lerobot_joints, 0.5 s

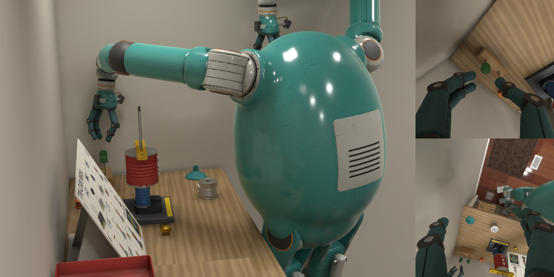R joints -26 145 58 117 -45 77 67, 308 -182 380, 0 -1 -100, -99 17 0, 126, tips 0 -75 146, 12 74 147, -12 74 147. L joints 94 40 -92 50 -83 84 -139, 602 257 162, -3 17 -99, -98 -22 -1, 33, tips 0 27 144, 12 -23 146, -12 -23 146. Torso joints 487. Base. Camera -1256 1324 745, 75 -60 -27, -63 -78 -2
{"right_j1.pos": -25.6, "right_j2.pos": 144.9, "right_j3.pos": 58.4, "right_j4.pos": 117.4, "right_j5.pos": -44.5, "right_j6.pos": 77.2, "right_j7.pos": 66.8, "right_grip.pos": 100, "right_thumb_x.pos": 0.0, "right_thumb_y.pos": -74.9, "right_thumb_z.pos": 145.6, "right_index_x.pos": 11.5, "right_index_y.pos": 73.6, "right_index_z.pos": 146.7, "right_middle_x.pos": -11.5, "right_middle_y.pos": 73.6, "right_middle_z.pos": 146.7, "left_j1.pos": 93.6, "left_j2.pos": 40.2, "left_j3.pos": -92.2, "left_j4.pos": 50.1, "left_j5.pos": -82.5, "left_j6.pos": 83.6, "left_j7.pos": -139.2, "left_grip.pos": 26, "left_thumb_x.pos": 0.0, "left_thumb_y.pos": 26.8, "left_thumb_z.pos": 144.5, "left_index_x.pos": 11.5, "left_index_y.pos": -23.0, "left_index_z.pos": 145.6, "left_middle_x.pos": -11.5, "left_middle_y.pos": -22.8, "left_middle_z.pos": 145.8, "t1.pos": 486.9, "forward.pos": 0.0, "left.pos": 0.0, "turn_left.pos": 0.0}

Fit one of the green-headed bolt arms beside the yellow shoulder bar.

{"right_j1.pos": -25.6, "right_j2.pos": 144.9, "right_j3.pos": 58.4, "right_j4.pos": 117.4, "right_j5.pos": -44.5, "right_j6.pos": 77.2, "right_j7.pos": 66.8, "right_grip.pos": 100, "right_thumb_x.pos": 0.0, "right_thumb_y.pos": -74.9, "right_thumb_z.pos": 145.6, "right_index_x.pos": 11.5, "right_index_y.pos": 73.6, "right_index_z.pos": 146.8, "right_middle_x.pos": -11.5, "right_middle_y.pos": 73.6, "right_middle_z.pos": 146.8, "left_j1.pos": 93.3, "left_j2.pos": 40.0, "left_j3.pos": -92.3, "left_j4.pos": 50.1, "left_j5.pos": -82.7, "left_j6.pos": 83.2, "left_j7.pos": -139.4, "left_grip.pos": 30, "left_thumb_x.pos": 0.0, "left_thumb_y.pos": 27.5, "left_thumb_z.pos": 145.0, "left_index_x.pos": 11.5, "left_index_y.pos": -26.9, "left_index_z.pos": 146.6, "left_middle_x.pos": -11.5, "left_middle_y.pos": -26.8, "left_middle_z.pos": 146.9, "t1.pos": 486.9, "forward.pos": 0.0, "left.pos": 0.0, "turn_left.pos": 0.0}
